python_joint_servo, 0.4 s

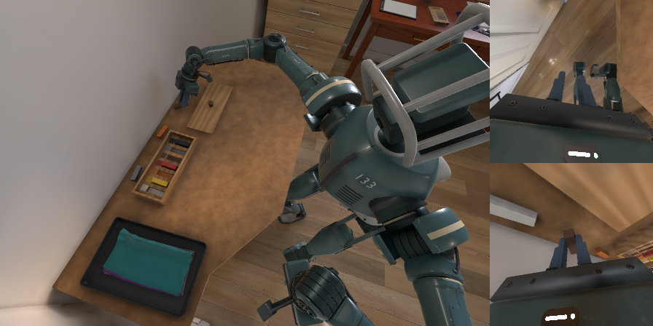R joints 69 84 -73 77 -82 64 -22, 479 -572 44, 40 9 -91, -22 98 0, 17. L joints 115 58 -94 121 -69 98 -126, 360 222 181, 0 0 -100, -18 -98 0, 24. Torso joints 291. Base. Camera 491 174 808, -20 -44 -88, -94 33 5
right.servo_j([1.212, 1.463, -1.270, 1.347, -1.440, 1.112, -0.385])
right.gripper.move(0.017)
left.servo_j([2.011, 1.010, -1.644, 2.116, -1.212, 1.707, -2.197])
left.gripper.move(0.024)
torso.move(0.291)
base.move(0.000, 0.000, 0.000)

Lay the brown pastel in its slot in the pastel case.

right.servo_j([1.247, 1.492, -1.242, 1.580, -1.627, 1.155, 0.074])
right.gripper.move(0.015)
